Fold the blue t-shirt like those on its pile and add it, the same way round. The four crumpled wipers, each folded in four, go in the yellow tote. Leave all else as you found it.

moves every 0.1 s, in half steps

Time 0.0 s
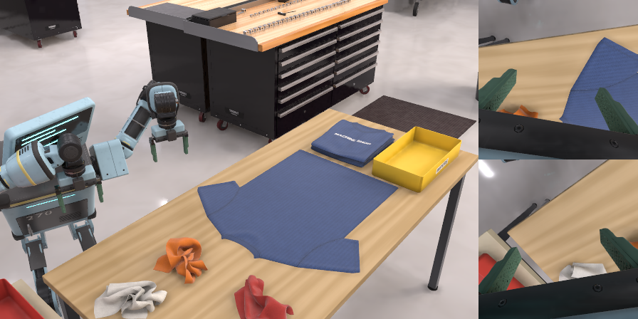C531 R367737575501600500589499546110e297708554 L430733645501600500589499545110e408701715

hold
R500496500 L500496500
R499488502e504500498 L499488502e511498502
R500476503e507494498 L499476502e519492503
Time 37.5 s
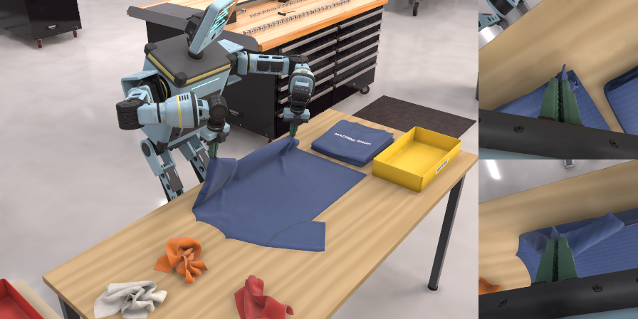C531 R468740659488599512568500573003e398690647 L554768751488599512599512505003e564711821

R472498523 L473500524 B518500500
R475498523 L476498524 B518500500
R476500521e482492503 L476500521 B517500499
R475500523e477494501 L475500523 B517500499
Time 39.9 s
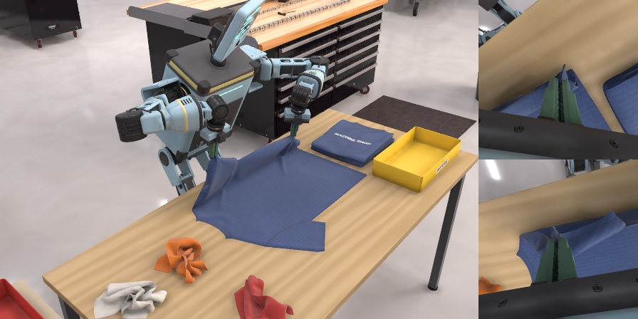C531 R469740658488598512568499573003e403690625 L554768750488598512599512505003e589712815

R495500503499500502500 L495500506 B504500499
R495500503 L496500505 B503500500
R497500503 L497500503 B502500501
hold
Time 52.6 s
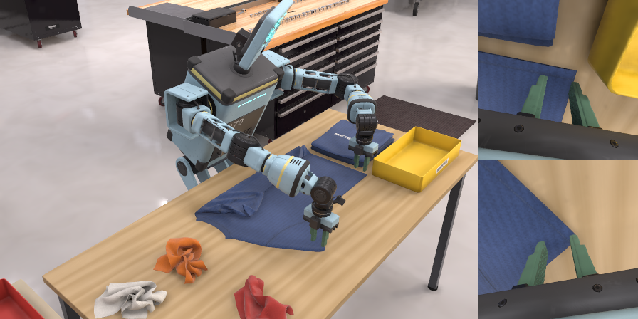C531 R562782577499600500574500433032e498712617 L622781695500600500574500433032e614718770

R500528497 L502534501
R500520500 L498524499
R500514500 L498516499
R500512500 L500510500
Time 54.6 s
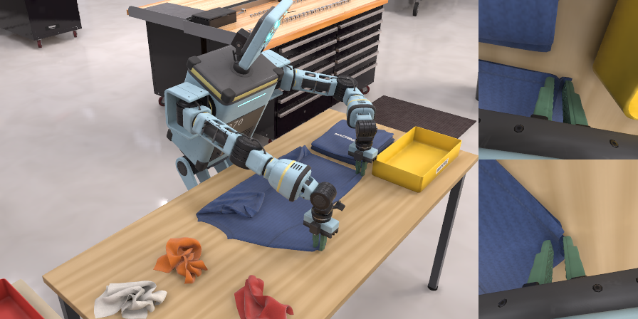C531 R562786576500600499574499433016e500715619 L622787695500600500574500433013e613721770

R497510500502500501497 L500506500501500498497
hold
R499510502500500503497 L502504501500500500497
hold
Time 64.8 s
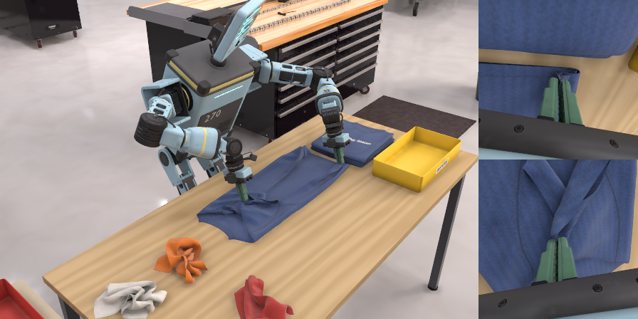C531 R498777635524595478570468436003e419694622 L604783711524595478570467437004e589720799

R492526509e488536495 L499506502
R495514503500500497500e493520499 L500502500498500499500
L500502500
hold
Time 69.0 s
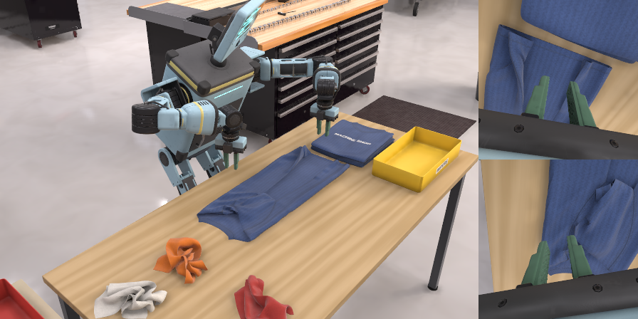C531 R487748654500600500596500472026e417682625 L584752725500600500584500446026e591705800

R525404517500470500500e521450516 L471410509500488500500
R524408516500472500500 L471416509500488500500
R519426514500476500500 L475432507500492500500
R515446510500482500500 L482450505500494500500
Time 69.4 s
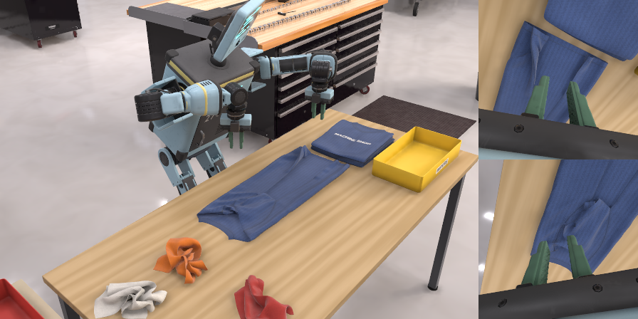C531 R492729657500600500600500492026e421673628 L578734727501600500588499453026e590697800

R509472505 L493474502
hold
L498500499
L498500499
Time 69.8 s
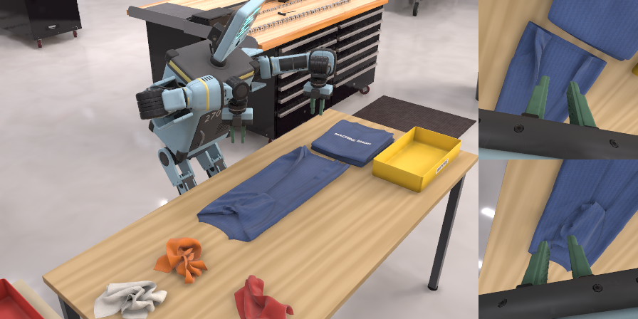C531 R493725658500600500600500496026e422672628 L577731727501600500589500454026e590696799

hold
hold
L489514512502502501486
L476530527502506504500
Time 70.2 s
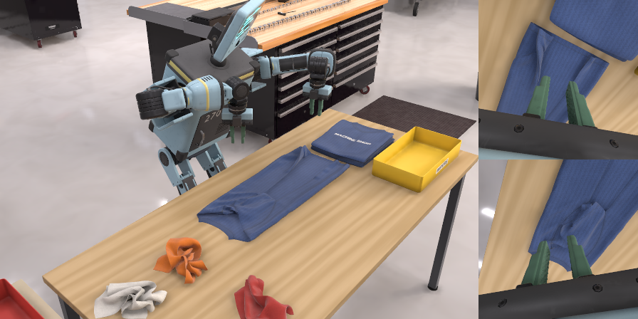C531 R493726658500600500600500496026e422672628 L575732729500600501588500453016e590696800

L463548545503510505500
L454560558505514507500
L449568561505516507500
L449570561506518508500e493524550
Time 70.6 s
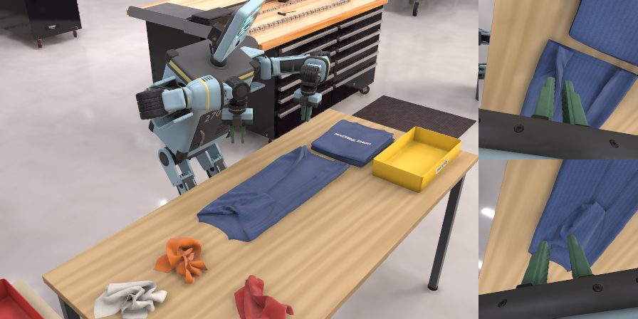C531 R493726658500600500600500496026e422672628 L565746741496600504583506444012e590702809

L450572557506520511500
L455574551506520511500
L467576538505516510500
L480574523503510505500
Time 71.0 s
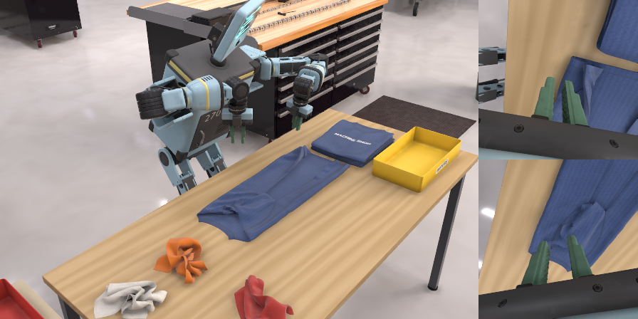C531 R493726658500600500600500496026e422672628 L557762750490599509574514434012e588709817

L487570512
L491566508502502501500
L495554503
L499538502
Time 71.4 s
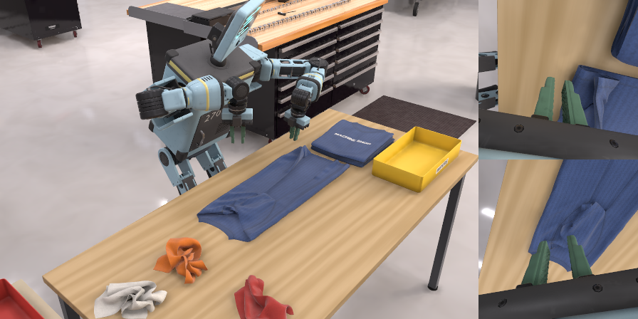C531 R493726658500600500600500496026e422672628 L555775752489599510573515433012e587715818

L499520502
hold
L500500500
hold
L501502498498500499500
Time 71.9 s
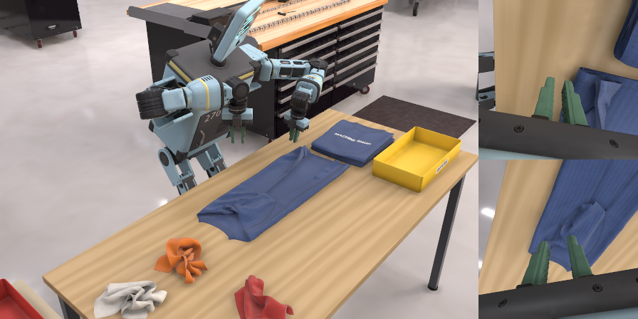C531 R493726658500600500600500496026e422672628 L555776752489599510573515433012e587716818

L504510495497500497500
L507522492497500497500
L517532483494500495500e501506493
L525536474492500491500
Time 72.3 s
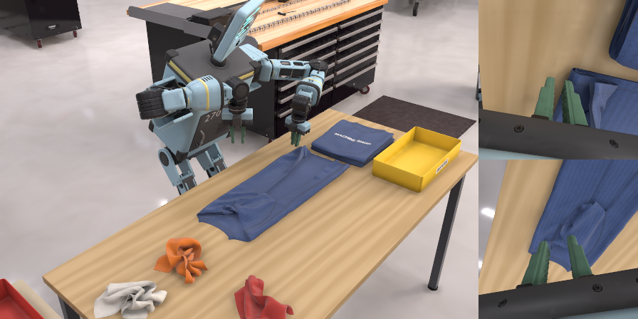C531 R493726658500600500600500496026e422672628 L558782749493600506574510433012e587717817

L529524473492500491500
L528512474492500493500
L528502474494500495500
L527502476495500493500
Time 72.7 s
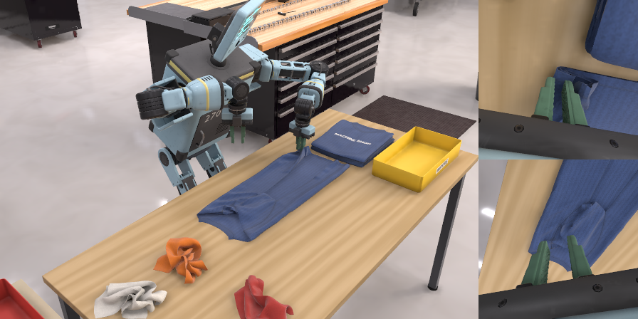C531 R493726658500600500600500496026e422672628 L564784744498600502574503433012e588719815

L527500476495500493500
L525500477495500496500
L525500477
L525502477
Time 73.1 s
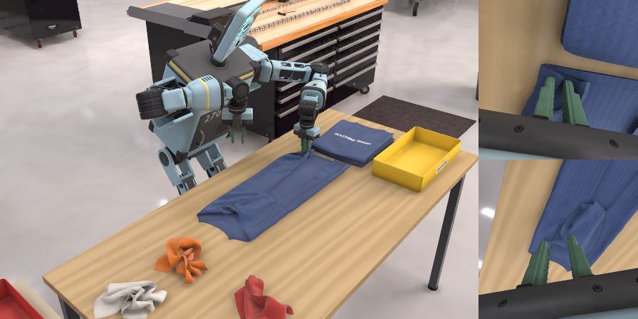C531 R493726658500600500600500496026e422672628 L569784739500600500574500433012e588719812

L525502477
L525500477
L525500477
L525500477
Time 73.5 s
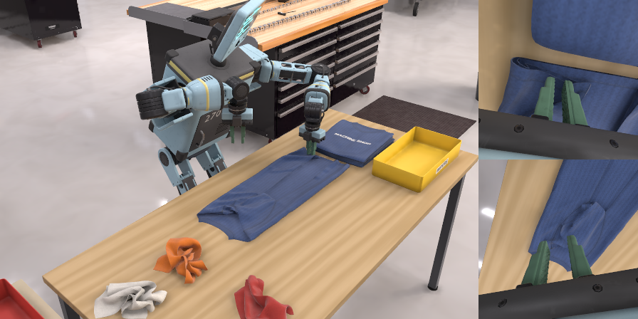C531 R493726658500600500600500496026e422672628 L575784734500600500574500433012e589719808

L525502477e503494481
L525498477
L524482476
L524464473
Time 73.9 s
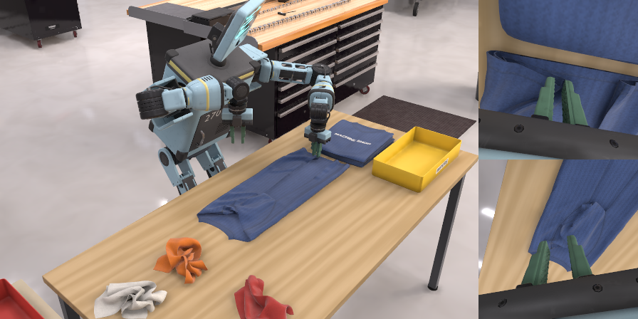C531 R493726658500600500600500496026e422672628 L580782728500600499574500433012e589718804

L519448479
L509438489
L497422500500496500500
L485410511500490500500
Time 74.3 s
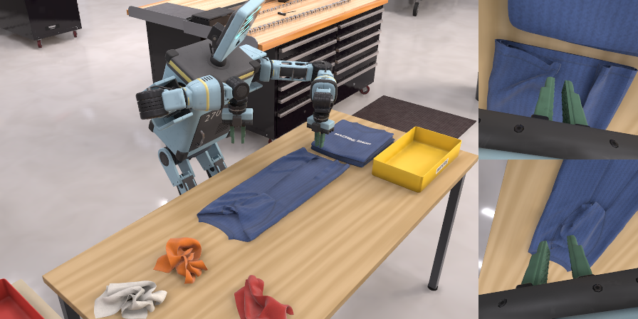C531 R493726658500600500600500496026e422672628 L581767727500600499575499434012e590713802

L476406521501490498500e502456515
L471412527501492498500e500456518
L473428524500494500500
L480448520502494501500
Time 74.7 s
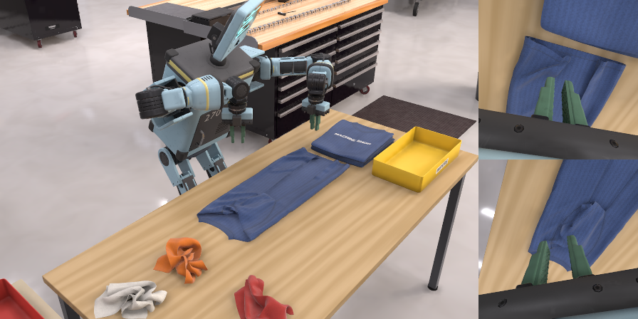C531 R493725658500600500600500496026e422672628 L575750732501600499579499439012e590705806

L489476512
hold
hold
hold
hold
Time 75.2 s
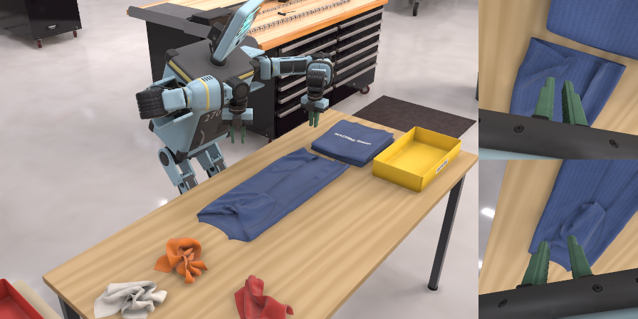C531 R493726658500600500600500496026e422672628 L575748733500600500580500440012e590704806

B500498501
B500495504
L498500499 B500492507
B499489509
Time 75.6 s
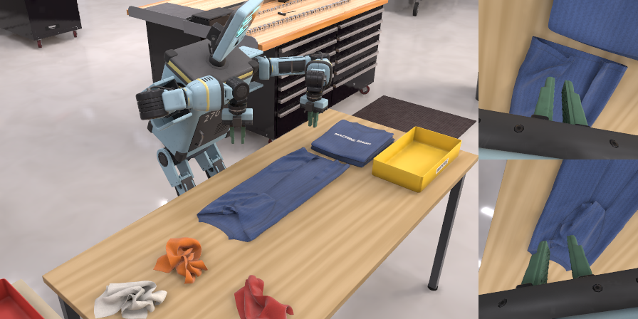C531 R493726657500600500600500497026e422672627 L573748733500600500581500441012e588704807

R498500499 B499485511
B499482514
B500479517
B500476519
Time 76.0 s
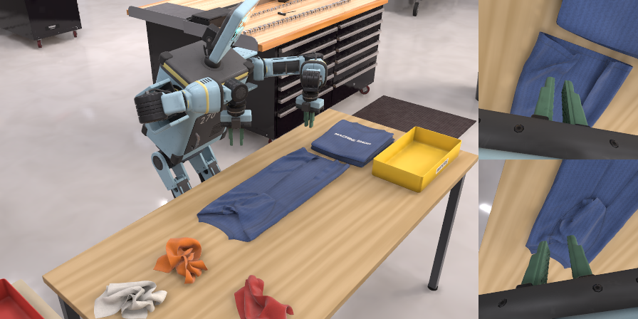C531 R492725653500600500600500502026e422672620 L569748732500600500583500444012e581704807

B499474521
B499471523
B499469525
B500467527
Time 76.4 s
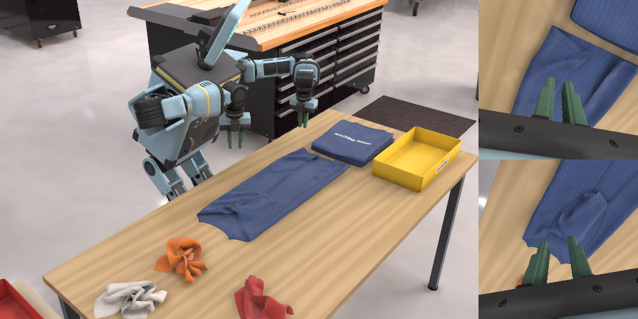C531 R491725647500600500600500509026e424672609 L562748731500600500587500450012e569704806

B500466528
B499464529
B499462530
B499461531
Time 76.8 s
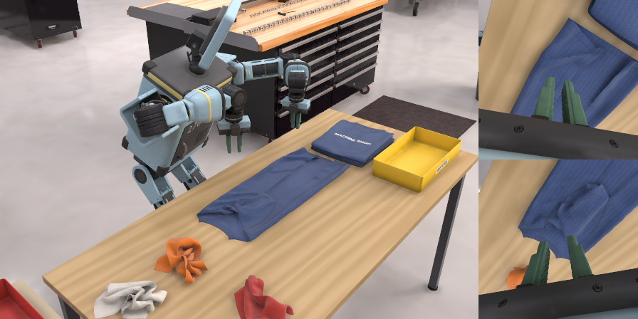C531 R490725639500600500598500518026e427672596 L553748730500600500591500458012e554704805

B500461532
B500461532
B500460532
B499460532
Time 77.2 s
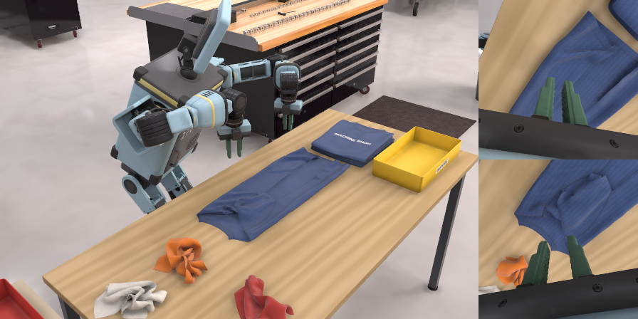C531 R490726630500600500596500527026e431672582 L545748727500600500594500467012e538704802

B499461531
B499462530
B500463530
B500464529
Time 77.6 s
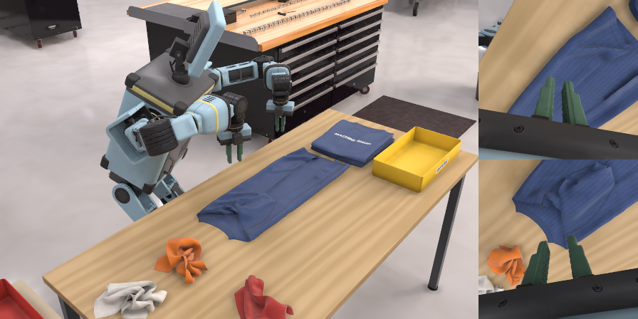C531 R491726622500600500593500536026e437672568 L536748723500600500597500476012e523704797

B499466528
B499467526
B499469525
B499472523
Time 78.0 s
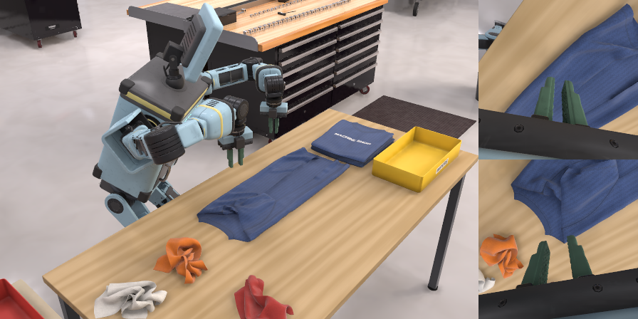C531 R492726615500600500590500543026e442672557 L529748719500600500599500484012e510704792

B500475520
B500477518
B499480516
B499483514
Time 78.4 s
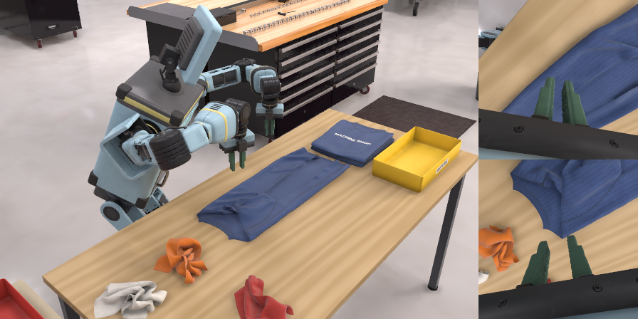C531 R493726611500600500588500548026e447672550 L525748717500600500599500489012e501704788

B500486511
B500490508
B500493506
hold
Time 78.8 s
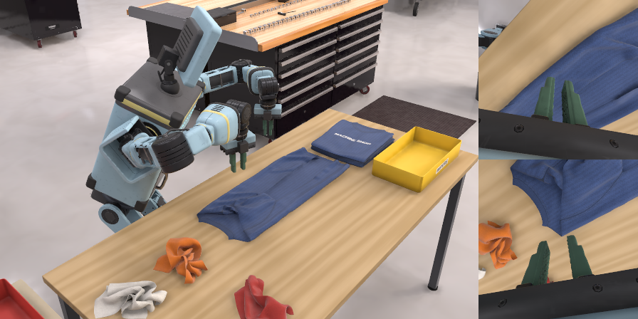C531 R494726609500600500587500550026e449672546 L523748715500600500600500491012e497704786

hold
hold
hold
hold
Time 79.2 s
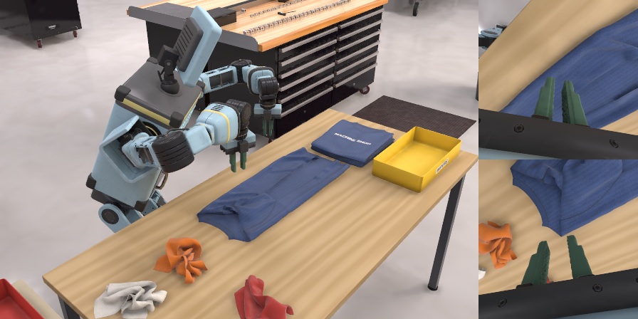C531 R494726609500600500587500550026e449672546 L523748716500600500600500491012e497704786

hold
R501502496500498500514 L489498482500496500528
R504506493 L476498463500492500500
R508512485500496500500 L461496442500486500500
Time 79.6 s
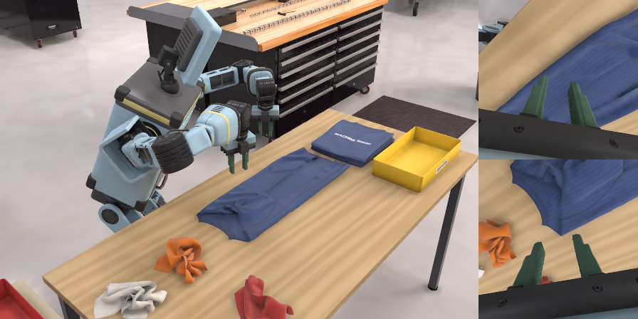C531 R494726608500600500586500551040e449672546 L520748710500600500600500495036e499704784

R510514482500494500500 L451494425500482500500
R509514481500492500500 L447494418500480500500
R509516481500492500500 L447496418500480500500e539490428
R510516482500494500500 L447496418500480500500e536484425
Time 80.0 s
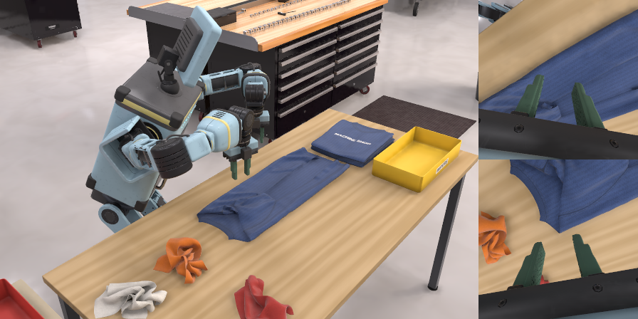C531 R496730604500600500583500555040e449675544 L508746693500600501599500510040e507702770

R510516482500494500500 L445496417500478500500
R510514482500492500500 L445496417497478500500
R510516482500492500500 L447498418497478500500
R510516482500492500500 L447496418500478500500
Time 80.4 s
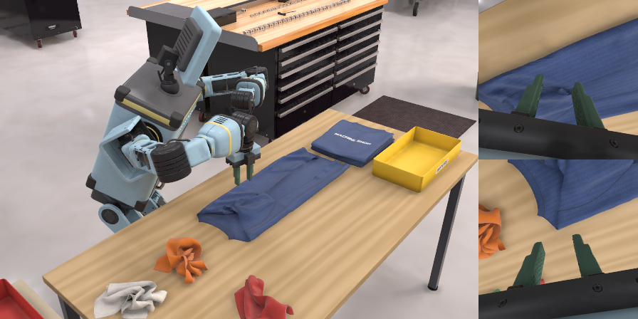C531 R499733600500600500580500560040e448678542 L497746676500600500597500526040e513700752

R509518481500492500500 L447496418500476500500
R509518481500492500500 L447498418499474502500e507484405
R510520482500492500500 L445500420499474502500
R510520482500490500500 L445500420498472499500
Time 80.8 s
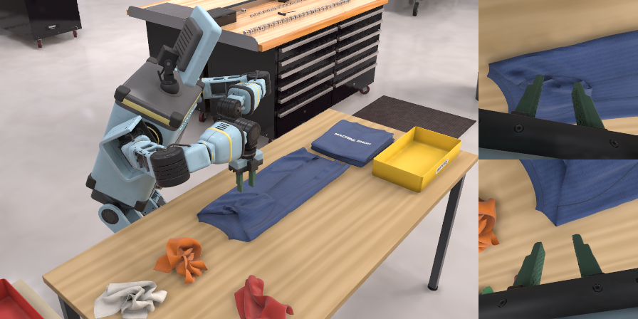C531 R501737596500600500576500565040e447681541 L485745658500600501590500544040e515697730

R510522482500488500500 L445498420498470499500
R509524484501488498500 L447498424497468500500
R506524487501490498500 L452500431499466502500
R505524491500490500500 L460500443499464502500
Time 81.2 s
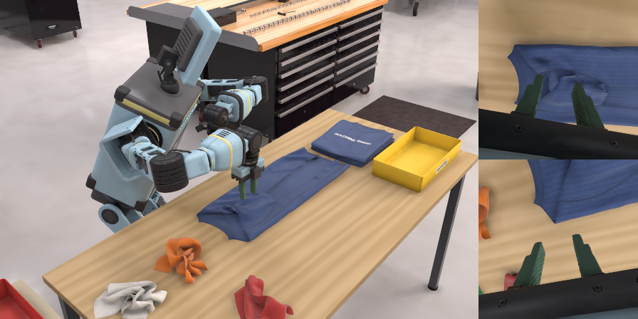C531 R502742593500600500570500571040e447684539 L474745643500600501576500565040e511695711

R505528494500488500500 L464502453498466499500
R504546495e504512498 L460516452498480499500e479496445
R503566497 L453534445500492500500e475506438
R501572498 L456558450
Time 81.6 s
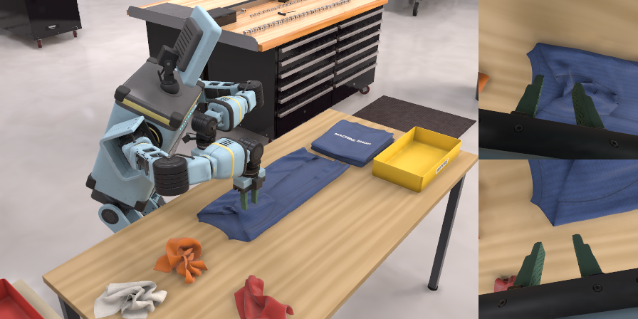C531 R503753592500600500567500574040e448687539 L465750632500600501567499574040e506695697

R501568498 L468574464
R500552500 L483570480
R500534500 L494554492497500500500
R500516500 L498528499
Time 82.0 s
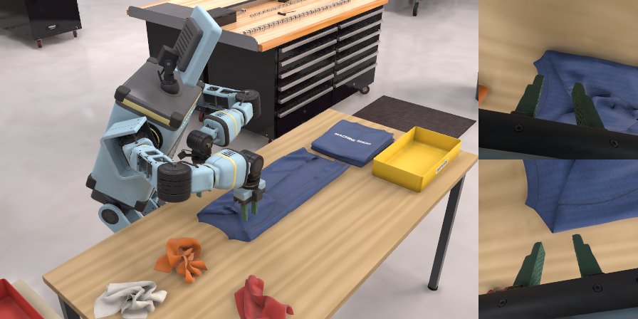C531 R503763591500600500567500574040e449692539 L461763628500600500567500575040e503702691

R500506500
hold
L500500500
R500502500 L500502500
R500510500 L499512502
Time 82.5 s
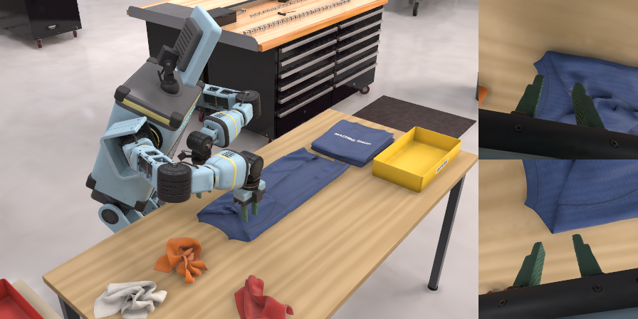C531 R503764591500600500567500574040e449693539 L461764628500600500567500575040e503703691

R502522501501498498500 L499524502501500498500
R502536501 L499536502e497530495
R503546500503500497500 L497546503503500497500e497548497
R504550501504500498500 L498552506e494546495
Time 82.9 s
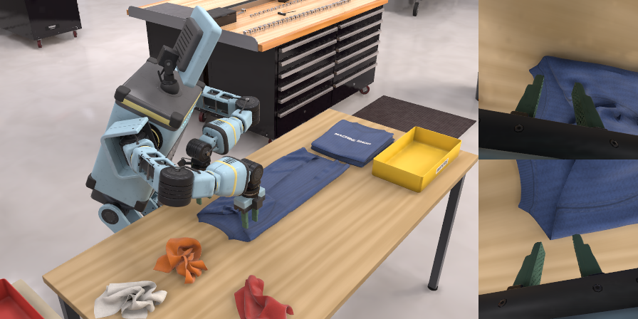C531 R504772592502600501567498574040e450696539 L461773629502600502567498575040e502709690

R504550501505500497500 L497552503503502497500e492534493
R504550501504500495500 L499552504504502495500e491540492
R503550500504500495500 L497550503505500497500e490548494
R502538501 L499538502e491538498
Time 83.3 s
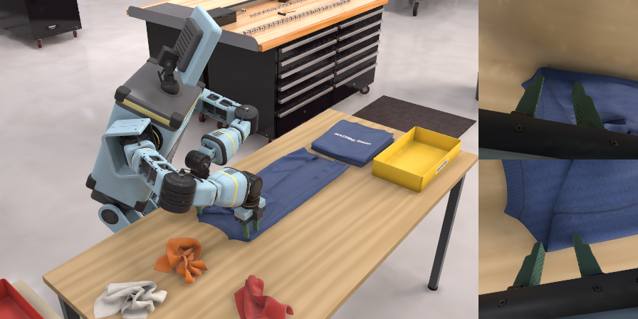C531 R505783592504600504566494574040e451701539 L460784629504600505567494574040e501718689

R502526501503500497500 L502526501501500498500
R500516500501500498500 L502518501
R498512499 L500512500
R500506500
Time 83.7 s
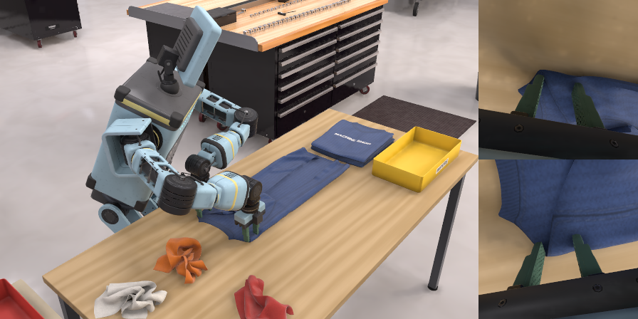C531 R505786592505600505566493574040e451703539 L460787630504600505567493574040e500721689

L500504500
L500502500
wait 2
R500504500 L500504500
R500506500 L500506500
L500506500
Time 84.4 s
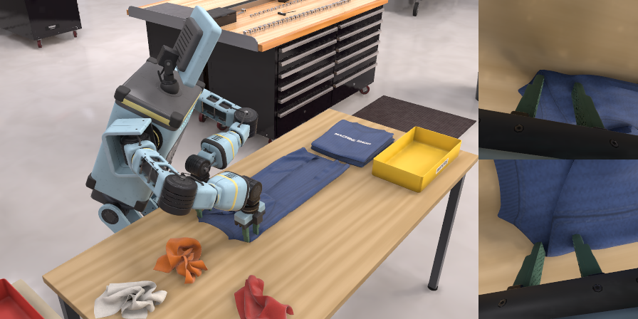C531 R505786592505600505566493574040e451703539 L460787630504600505567493574040e500721689

hold
hold
R500506500500500500497 L500506500500500500497
hold
R500504497499500502497 L500506500500500500497
